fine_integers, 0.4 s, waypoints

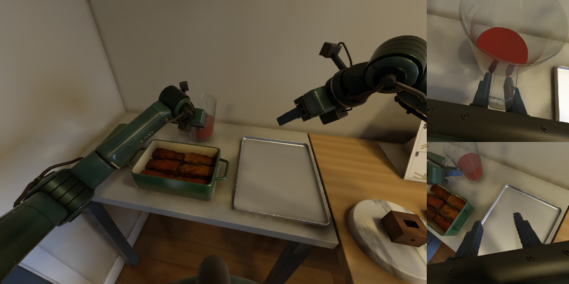R 509 -192 1019, 56 32 -76, 50 -86 0, 53. L 668 65 880, 60 -15 -78, -25 -97 -1, 22. Base. Head 0 40. Camera 116 0 1267, 77 0 -64, 0 -100 0
50857,-19198,101873,-26972,-7319,-9865,5257,66767,6489,87961,28698,-3683,10059,2193,0,0,0,-7,6973

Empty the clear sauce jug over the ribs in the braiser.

50770,-19216,101928,-26963,-7336,-9864,5257,66719,6366,95159,28490,-3777,10386,10,-71,-6,1,-3,6966
